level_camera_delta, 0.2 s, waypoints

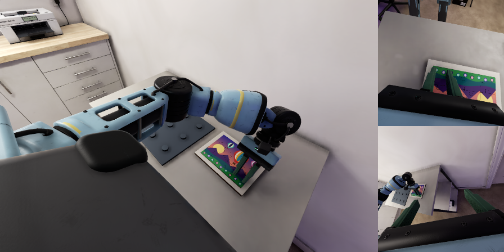R 445 147 -164, 10 63 77, 85 34 -39, 110. L 167 467 243, -43 82 -37, -65 0 76, 25. Base. Head 44 45. Camera 503, 0 71 71, 100 0 0

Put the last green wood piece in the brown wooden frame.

R500500500 L493492496500488501533 B500500500
